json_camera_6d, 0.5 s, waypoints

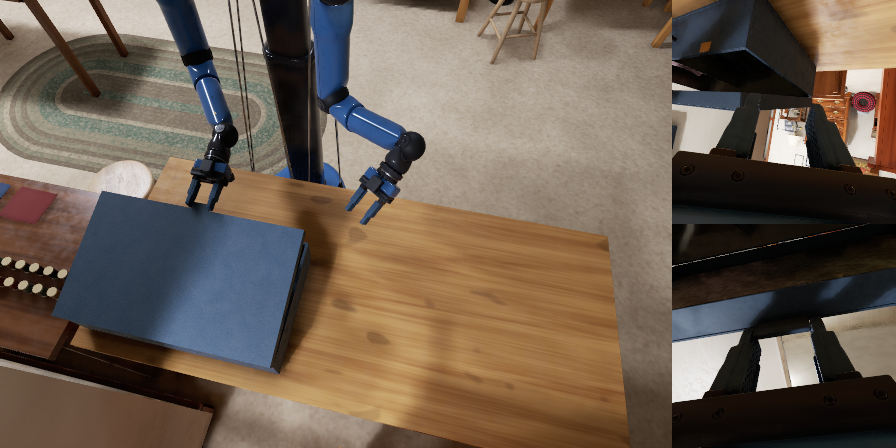R -373 -56 1095, -21 91 -35, 98 18 -12, 50. L 58 -28 1078, -59 76 26, 67 65 -36, 47. Base. Camera 1170, -1 -48 -88
{"right": {"position": [-0.373, -0.056, 1.095], "rotation": [0.041, 0.367, 0.929, 0.976, 0.184, -0.116], "gripper": 0.050}, "left": {"position": [0.058, -0.028, 1.078], "rotation": [0.446, 0.038, 0.894, 0.671, 0.647, -0.362], "gripper": 0.047}, "base": [0.000, 0.000, 0.000]}

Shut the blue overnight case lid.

{"right": {"position": [-0.369, -0.046, 1.144], "rotation": [0.043, 0.384, 0.922, 0.978, 0.174, -0.118], "gripper": 0.046}, "left": {"position": [0.058, -0.029, 1.078], "rotation": [0.445, 0.040, 0.895, 0.671, 0.647, -0.362], "gripper": 0.047}, "base": [0.000, 0.000, 0.000]}
